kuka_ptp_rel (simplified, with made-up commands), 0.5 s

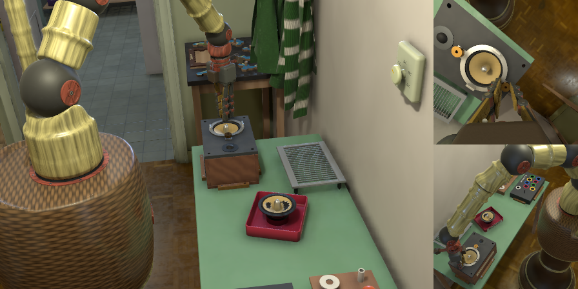R joints -45 41 30 69 0 40 -167, 505 480 154, 0 0 -100, -53 85 0, 21. Torso joints 371. Base. Camera 187 -1089 956, 15 85 -50, 97 -22 -7

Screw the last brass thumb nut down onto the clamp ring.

PTP_REL {A1 -0.08, A2 0.15, A3 -0.09, A4 -0.15, A5 -0.44, A6 0.25, A7 59.69}
GRIP(0.0)
